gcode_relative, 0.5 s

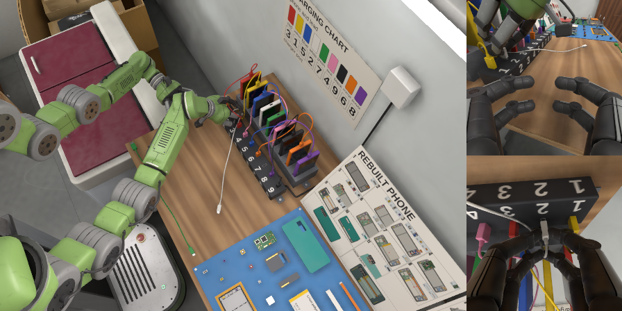R 686 153 72, 67 5 -74, 0 100 6, 2, tips 18 -7 145, 18 10 146, -18 3 146, -18 -6 147. L 552 233 48, 29 -92 -27, -95 -30 0, 24, tips 18 20 130, 18 -20 131, -18 -20 131, -18 19 131. Base. Camera 366 -433 1172, 19 37 -91, 87 -49 -2

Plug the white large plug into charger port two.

T1 G91 G1 X-0.4 Y-0.5 Z-6.6 A0.0 B0.0 C0.0 S0.0
T2 G91 G1 X0.0 Y0.0 Z0.0 A0.0 B0.0 C0.0 S24.1
